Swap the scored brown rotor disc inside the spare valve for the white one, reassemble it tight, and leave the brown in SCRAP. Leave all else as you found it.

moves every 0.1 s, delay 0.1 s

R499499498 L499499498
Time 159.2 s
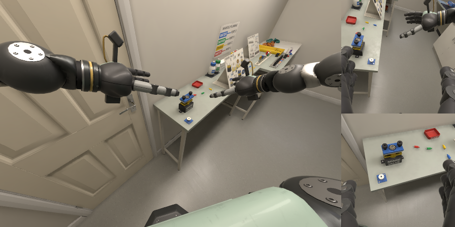C546 R560575364467561572586488550126t500425645i523574647m500574647r477574647e637534258 L486545323575543550563479425126t500576645i523426647m500426647r477426647e370551273 E486545

R499496498 L499497498
R499490498e500492502 L499490498e500492500
R500482499e500484502 L499482499e500483500
R500476498e500481503 L499476498e501478501
R499474498e500481503 L499474498e501477501
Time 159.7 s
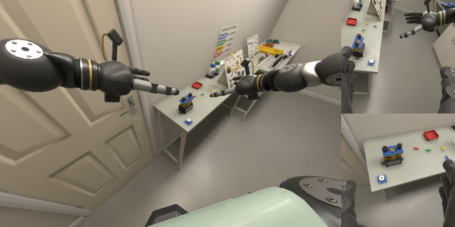C546 R561575364467561572586488550126t500425645i523574647m500574647r477574647e637535258 L486544323575543550563479425126t500576645i523426647m500426647r477426647e370551272 E486545

R499478498e500482503 L500478498e501480501
R499480499e500482503 L499480498e500481500
R499479499e500482502 L499480499e500482500
R499484498e500483501 L499484499e499485500
R499491498e500487501 L499492498e499491499
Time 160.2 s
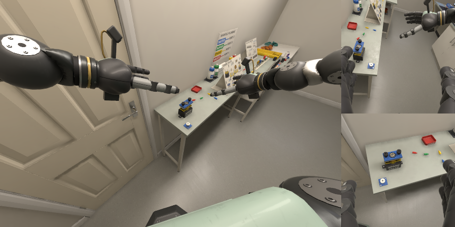C546 R560574364467561572586488550126t500425645i523574647m500574647r477574647e637534258 L486543323575543550563479425126t500576645i523426647m500426647r477426647e370550273 E486545

Re500494502
hold
hold
hold
hold
B501497501
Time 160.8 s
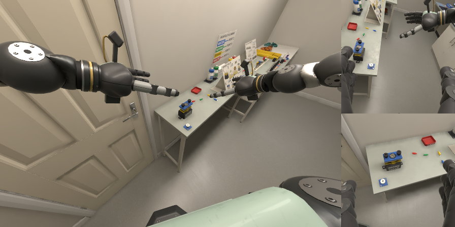C546 R560576364467561572586488550126t500425645i523574647m500574647r477574647e637534258 L486545323575543550563479425126t500576645i523426647m500426647r477426647e370551272 E486545

B503493503
B505487506
B507481508
B509475511
B511470513
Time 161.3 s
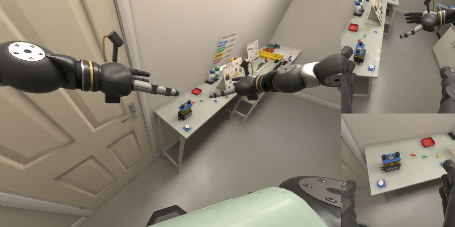C545 R561575364467561572586488550126t500425645i523574647m500574647r477574647e637534257 L486545323575543550562479425126t500576645i523426647m500426647r477426647e370551273 E486545

B513465515
B514460517
B516455520
B518451522
B520448523
